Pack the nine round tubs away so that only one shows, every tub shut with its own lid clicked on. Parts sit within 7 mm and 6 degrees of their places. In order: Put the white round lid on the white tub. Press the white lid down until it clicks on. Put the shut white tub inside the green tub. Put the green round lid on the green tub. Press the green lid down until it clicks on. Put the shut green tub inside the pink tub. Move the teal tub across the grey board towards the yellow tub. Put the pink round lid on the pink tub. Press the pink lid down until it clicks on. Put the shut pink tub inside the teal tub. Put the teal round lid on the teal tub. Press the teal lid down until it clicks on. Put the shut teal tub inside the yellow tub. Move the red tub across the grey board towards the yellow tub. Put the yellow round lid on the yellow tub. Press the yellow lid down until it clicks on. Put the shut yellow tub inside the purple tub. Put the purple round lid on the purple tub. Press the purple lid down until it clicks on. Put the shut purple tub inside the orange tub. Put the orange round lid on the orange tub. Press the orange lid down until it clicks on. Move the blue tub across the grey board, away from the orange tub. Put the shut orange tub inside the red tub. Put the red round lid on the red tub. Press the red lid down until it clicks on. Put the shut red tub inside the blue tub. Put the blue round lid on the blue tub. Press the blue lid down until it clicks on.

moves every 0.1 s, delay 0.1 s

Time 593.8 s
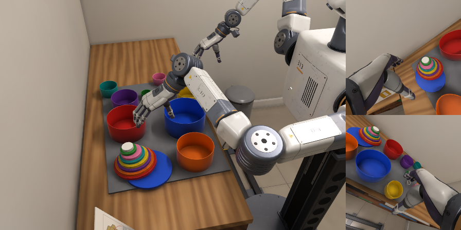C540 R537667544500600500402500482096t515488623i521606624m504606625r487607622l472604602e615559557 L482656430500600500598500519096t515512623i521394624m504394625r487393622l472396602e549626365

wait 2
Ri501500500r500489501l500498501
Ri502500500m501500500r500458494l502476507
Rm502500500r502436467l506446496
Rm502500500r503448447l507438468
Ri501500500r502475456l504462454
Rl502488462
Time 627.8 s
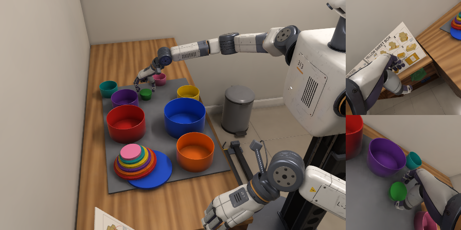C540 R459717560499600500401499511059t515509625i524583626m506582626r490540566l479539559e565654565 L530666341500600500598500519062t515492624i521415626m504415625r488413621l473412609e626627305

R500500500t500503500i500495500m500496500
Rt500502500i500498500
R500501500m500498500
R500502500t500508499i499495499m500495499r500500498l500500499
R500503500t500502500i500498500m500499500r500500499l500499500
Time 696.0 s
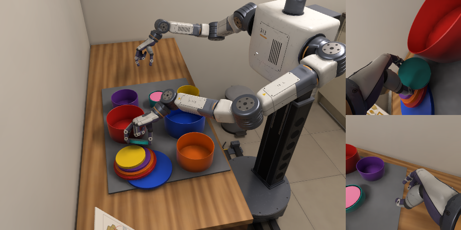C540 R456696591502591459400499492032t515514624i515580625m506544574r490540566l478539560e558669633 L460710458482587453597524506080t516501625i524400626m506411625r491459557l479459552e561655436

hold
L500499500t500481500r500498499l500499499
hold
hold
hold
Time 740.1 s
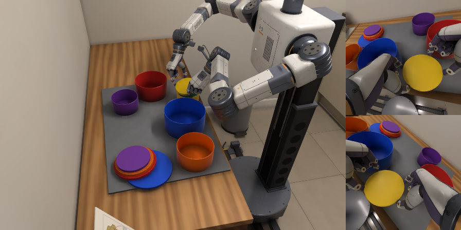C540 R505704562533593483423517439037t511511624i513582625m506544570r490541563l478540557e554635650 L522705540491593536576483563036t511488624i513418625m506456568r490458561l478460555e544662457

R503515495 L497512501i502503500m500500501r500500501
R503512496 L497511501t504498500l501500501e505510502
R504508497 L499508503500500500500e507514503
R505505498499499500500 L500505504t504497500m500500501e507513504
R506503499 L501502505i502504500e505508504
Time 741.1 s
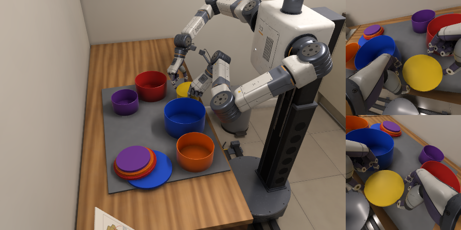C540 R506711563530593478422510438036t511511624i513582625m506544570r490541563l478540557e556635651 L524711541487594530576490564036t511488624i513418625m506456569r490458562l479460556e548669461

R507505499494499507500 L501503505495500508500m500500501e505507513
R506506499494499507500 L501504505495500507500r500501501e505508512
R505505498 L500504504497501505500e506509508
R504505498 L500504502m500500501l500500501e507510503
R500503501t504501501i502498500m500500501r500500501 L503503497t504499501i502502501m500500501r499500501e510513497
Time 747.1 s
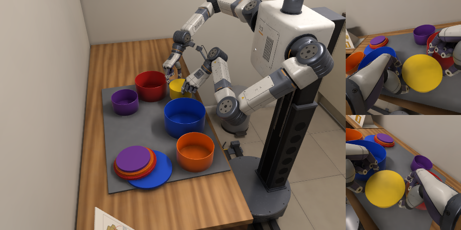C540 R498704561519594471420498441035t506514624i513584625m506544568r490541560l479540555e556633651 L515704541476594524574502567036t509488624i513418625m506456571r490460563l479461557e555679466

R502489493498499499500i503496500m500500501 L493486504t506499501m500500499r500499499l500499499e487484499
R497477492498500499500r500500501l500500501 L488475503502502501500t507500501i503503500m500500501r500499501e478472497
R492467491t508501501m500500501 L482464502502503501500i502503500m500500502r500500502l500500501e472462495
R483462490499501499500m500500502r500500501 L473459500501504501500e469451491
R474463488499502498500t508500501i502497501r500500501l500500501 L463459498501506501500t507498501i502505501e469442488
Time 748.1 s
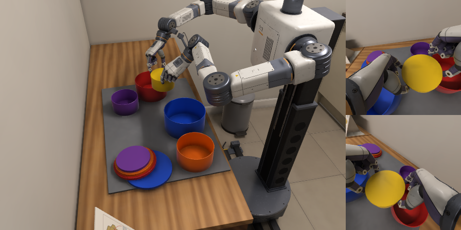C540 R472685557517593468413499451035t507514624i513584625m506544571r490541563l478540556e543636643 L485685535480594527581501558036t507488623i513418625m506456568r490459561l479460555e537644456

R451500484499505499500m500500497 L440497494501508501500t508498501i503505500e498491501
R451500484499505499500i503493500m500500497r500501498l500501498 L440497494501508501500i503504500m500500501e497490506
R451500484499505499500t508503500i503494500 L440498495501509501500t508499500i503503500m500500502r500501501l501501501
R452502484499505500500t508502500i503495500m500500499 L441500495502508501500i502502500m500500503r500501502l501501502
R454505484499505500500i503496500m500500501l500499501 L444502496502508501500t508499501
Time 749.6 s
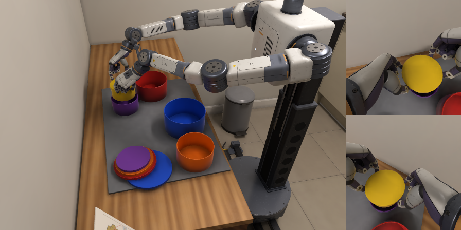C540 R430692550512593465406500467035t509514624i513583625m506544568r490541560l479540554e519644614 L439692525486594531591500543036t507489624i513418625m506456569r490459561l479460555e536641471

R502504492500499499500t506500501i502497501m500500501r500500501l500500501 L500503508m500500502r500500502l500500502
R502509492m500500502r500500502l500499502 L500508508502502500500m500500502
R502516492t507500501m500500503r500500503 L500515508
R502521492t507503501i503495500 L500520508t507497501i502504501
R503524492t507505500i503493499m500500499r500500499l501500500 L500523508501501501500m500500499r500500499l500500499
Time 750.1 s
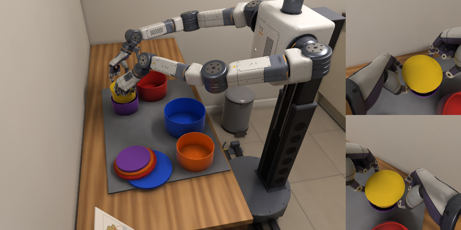C540 R429697550512593466406500467035t508513624i513584625m506544570r490541563l478539556e519646612 L439698525487594531591499542036t508488624i513418625m506456571r490459563l479460557e536644473

R503525493i503492500m500500497r500500497l501501498 L500523508i502505500m500500498
R503523493500496500500i503493500 L501521508500503501500t508496500i503506500m500500497r500500498l500500498
R502519493500494500500t507503500i503494500r500501498 L501517507500505501500t508495500m500500497r500499498
R502514493500493500500t506502500i502496500 L501513506500507500500r500499498l501499498
R501510495500492500500t505501500m500500501r500500501l500500501 L501508505500508500500t506497500i502504500
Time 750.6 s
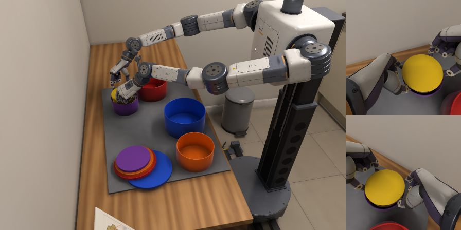C540 R429707551513594467407501463035t511513624i513583625m506544567r490542560l479540554e519651609 L438708525488594531592499538036t509488624i513419625m506456568r490459561l478460555e538648477

R495505505501489500500i502497501m500500502 L503504497500511500500i502503500l501500500e499502485
R488502517500485500500t503500501i502498501m500500503r500499502l500499502 L505500487501515501500t504499500i502502500m500500501r500501501e497503464
R487500520500485500500r500499502l500499502 L505499481501514501500t502498500i502503500m500500502r500501502l500501502
R492500514t501498501m500500505r500499505l500499504 L503500484500509500500t501501500i501498500m500500506r500501505l500501504
R498500504500496500500 L502500494m500500506l500501504
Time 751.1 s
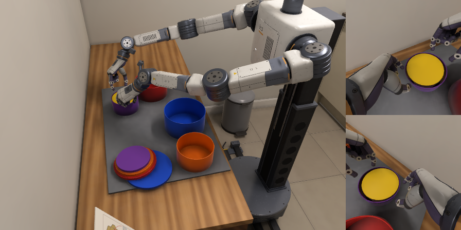C540 R425709556519594471415501447034t515513625i515581626m506543571r490540563l478539557e515650597 L440709520493594533598500521033t514487624i515421625m506457570r490459562l479461556e538649466

Rt500499500r500500502 L501499501500501500500i500497500r500501503
Rr500500501 Lr500500502
L500500500l500500501
R500499498 L500500498
R501492496500501500500 L500493496
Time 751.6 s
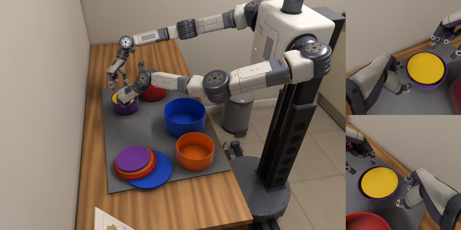C540 R425709557519594471416500446035t515512625i515581626m506543574r490540566l478539559e514650597 L441709520493594533598500521035t515487624i515419625m506456574r490460566l478461560e538649465

R502484493t500499500i500501500 L501484493t500501500i500499500
R506481481500503500500e504494517 L503480480499501499500
R510484465500505499500i500502500e503494514 L505483464t500502500i500498500
R514492451501507499500t500499500 L507491449499502498500
R515498443501508499500t500498500i500502500 L508497443499502498500t500502500i500498500
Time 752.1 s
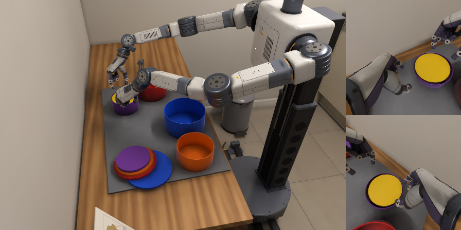C540 R429702545518594470413501451037t515511625i515583626m506543574r490540566l478539559e516648603 L442702508495595532598499519037t515489624i515417625m506456574r490460566l478461560e538647451

R516502442500508499500 L508502441498502498500
R516504443500508499500t500498500i500502500 L508502443498502498500t500502500i500498500e513498457
R516504443500509499500 L509503442498503498500i500499500e514497458
R516504443500509498500t500498500i500502500 L509502442t500502500i500498500e514497461
R516504442500509498500 L508504441499502498500i500499500
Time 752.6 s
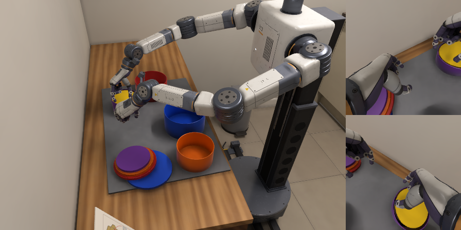C540 R436704518515594469407503464040t515509625i515585626m506543574r490540566l478539559e514648596 L447703480499596529599497516041t515491624i515415625m506456574r490460566l478461560e545647431

R516504442500508499500t500498500i500502500 L508504441499502498500t500502500i500498500
R516505442501508499500e493499464 L508504442498502498500
R516505443501509499500t500498500e494499460 L509503442498502499500t500502500i500498500
R516505443501509498500e496500456 L508502442498502499500
R516505443500509499500t500498500i500502500e499502454 L508503441498502498500t500502500i500498500
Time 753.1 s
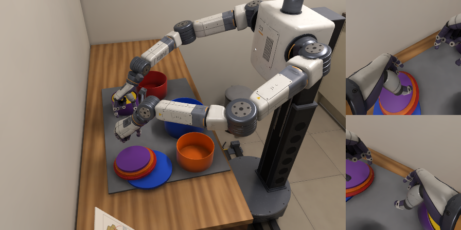C540 R444706491513594468403506477044t515506625i515587626m506543574r490540566l478539559e511648579 L451704453502596527599495513044t515494624i515412625m506456574r490460566l478461560e553647417

R515504444500508499500 L508504442498502498500i500499500
R515505446500508499500 L508504445499502498500t500502500i500499500
R513507453501507499500 L508507452499502499500
R512509460501506499500 L506508460499501499500
R508511471500505500500 L504511471499501499500
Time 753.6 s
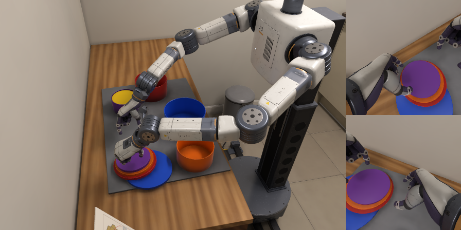C540 R451709467511594467401508489046t515505625i515589626m506543574r490540566l478539559e513650556 L455707428505597525599492510047t515495624i515411625m506456574r490460566l478461560e558648411

R505512482500503500500 L502510481
R502509491 L501508491
L500503497499500500500
L500501500
hold
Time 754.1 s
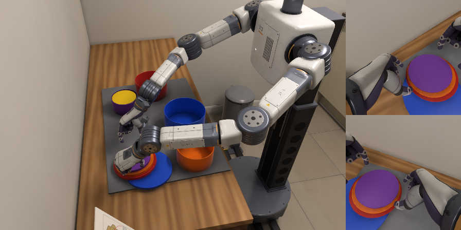C540 R452712462510594467401508491046t515505625i515589626m506543574r490540566l478539559e516651550 L456710423506597524599492509047t515496624i515411625m506456574r490460566l478461560e558649411

hold
hold
R501508500500500499500t500502500i500498500 L500508500t500499500i500501500
R502516500m500500499r500500499 L501515501t500494500i500505500m500500499r500500499l501500499
R502520499m500500501r500501500 L502519501t500499500i500501500m500500501r499500500l501500500
R501516498t500502500i501498500m500500499r500500499 L501516501t500494500i500505500m500500499r500500499l500500499
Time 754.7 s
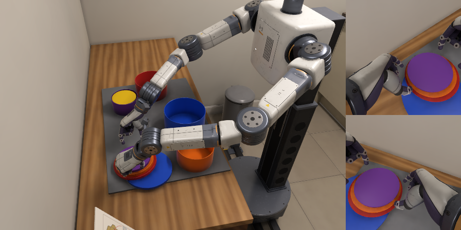C540 R453717462511594467401509492043t515507625i515587626m506543574r490540566l478539559e517653549 L456714423506597524599491509042t515492624i515414625m506456574r490460566l479461559e558651413

R502512496t500501500i500499500m500500501r500500501 L501513502t500501500i500499500m500500501r500500501l500500501
R502509496t500502500i500498500m500500499r500500499 L501510504
R501505494t500500499i500500499m500500501r500500501 L500505506t500502500i500498500e499499501
R501502492t500502500i500497500m500500499r500500499 L500503508
R501500490t500503500i500496500m500500497r500500498l501500498 L499501509r500500499
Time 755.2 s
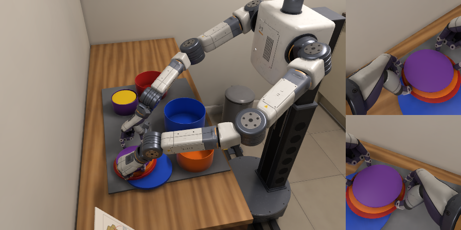C540 R453720460511594467401509491042t514508624i515585625m506543574r490540566l478539559e519654544 L456718425506597523599492509043t514493624i515414625m506456575r490460567l479461560e558652414

R501500491t502500500i500501500m500500501r500500501l501500500 L499501508l500500499
R501500492m500500501r500500501 L499500506
R501498493t504500500i501503500m500500502 L499498504t503499501
R501496494i502502500l500500501 L499496504
R502493495t505501500 L499493504i503502501
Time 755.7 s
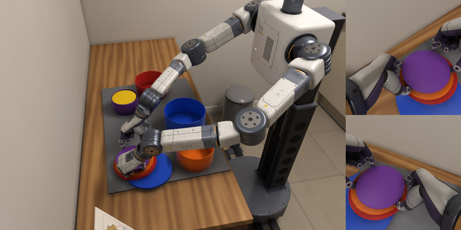C540 R453720458511594468401509492043t511507624i514587625m506543574r490540566l479539559e520654542 L456718426506597523599491510044t512493624i513412625m506456575r490460566l478461559e558651413

R502488496t506501500e496493504 L500490504
R502485497i502500501e494491505 L500487505t503498500i502505500m500500499
R501484497499500500500t507500501i503499501 L500487505t503497500i502506500m500500497r500500498l500499498
R502487496t507501501 L499488505r500500497l501500497
R501491496 Lm500500497r500500497l501500497
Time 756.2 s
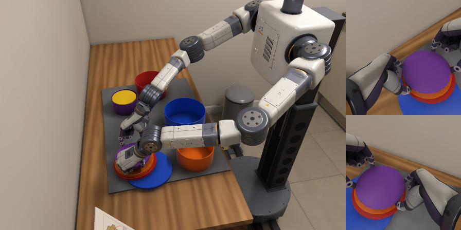C540 R453714458511594467401509492044t512506624i515587626m506543574r490540566l479539560e518651545 L456713426506597523599492510043t512493624i514414625m506456572r490460564l478461558e559649411

Rt505505500i501498500l500500499 Lm500500497r500500497l500499498
Rt503506500i500497500m500500497r500500497l500500498 L500499505
Rl500500497
Rm500500497r500500497
R501497499m500500497r500500498l500501498 L499499508
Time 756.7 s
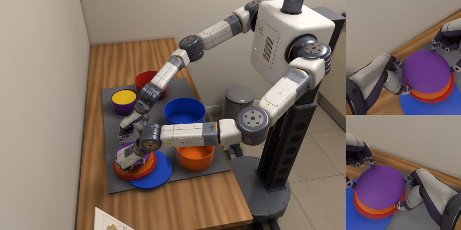C540 R453714458511594467401509492043t511508624i514587625m506543571r490540563l479539557e517650545 L456711426506597523599492510043t512493624i514414625m506456570r490460561l478460556e559649411

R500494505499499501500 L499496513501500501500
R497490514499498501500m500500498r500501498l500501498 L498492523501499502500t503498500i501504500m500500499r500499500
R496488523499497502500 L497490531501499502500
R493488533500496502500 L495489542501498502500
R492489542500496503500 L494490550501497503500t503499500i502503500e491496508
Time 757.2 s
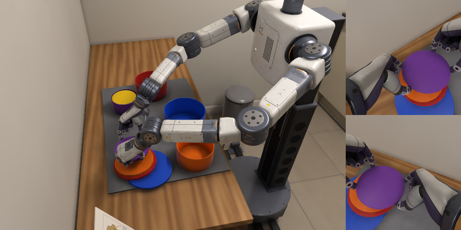C540 R451710467509594468401506489042t511508624i514587625m506543569r490541561l478540555e514650556 L455708435503597524599494512043t512493624i513414625m506456569r490459561l478460556e558648411

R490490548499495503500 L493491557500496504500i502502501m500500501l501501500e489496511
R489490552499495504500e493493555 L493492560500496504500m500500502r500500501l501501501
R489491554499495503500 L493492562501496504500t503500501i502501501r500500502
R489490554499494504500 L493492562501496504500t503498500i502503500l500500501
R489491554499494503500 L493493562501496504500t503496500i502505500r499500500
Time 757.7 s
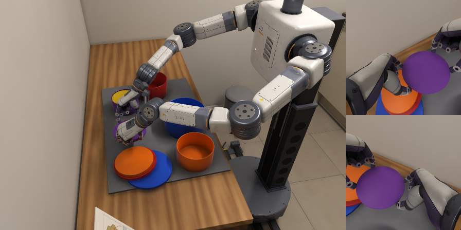C540 R445706491506594468402500482040t513509624i514586625m506543569r490541561l478540555e511648581 L451704461496597524598500520044t513494624i514413626m506456570r490459563l479461557e552648418

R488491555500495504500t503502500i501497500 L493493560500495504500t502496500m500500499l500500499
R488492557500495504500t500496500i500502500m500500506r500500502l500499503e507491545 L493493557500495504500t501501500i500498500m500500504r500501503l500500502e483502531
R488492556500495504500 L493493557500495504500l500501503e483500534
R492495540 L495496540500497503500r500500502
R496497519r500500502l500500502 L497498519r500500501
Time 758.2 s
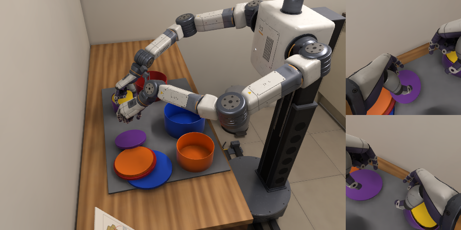C540 R440702516503595468404494474042t515508624i515586626m506543574r490541563l478539557e514645601 L448701488488596524596505526042t515493624i515414625m506456574r490460566l478461559e544649433

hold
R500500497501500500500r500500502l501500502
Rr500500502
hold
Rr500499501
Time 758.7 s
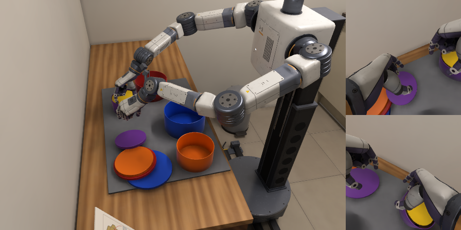C540 R440702516503595468404494474043t515507624i515586626m506543574r490541566l479539560e514645602 L447701488488596524596506527043t515493624i515414625m506456574r490460566l478461560e544649433

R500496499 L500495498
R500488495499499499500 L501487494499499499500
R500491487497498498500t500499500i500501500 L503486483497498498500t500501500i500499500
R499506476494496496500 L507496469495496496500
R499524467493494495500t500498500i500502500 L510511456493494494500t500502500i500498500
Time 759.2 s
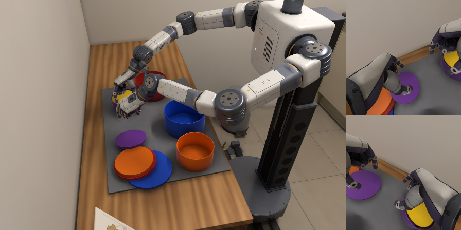C540 R440700513506594465404496472043t515507624i515587626m506543574r491540566l479539560e513645599 L449698482489597520596505529044t515493624i515413625m506456574r490460566l478461560e545647430

R499535461492494494500 L511520450492494494500i500498500e509499481
R499538464492494494500t500498500i500502500 L510525453492494494500i500498500
R499537470493495495500 L509525461493495495500
R499530480495497497500 L507522473495496496500
R500524487497498498500 L504518482496498498500
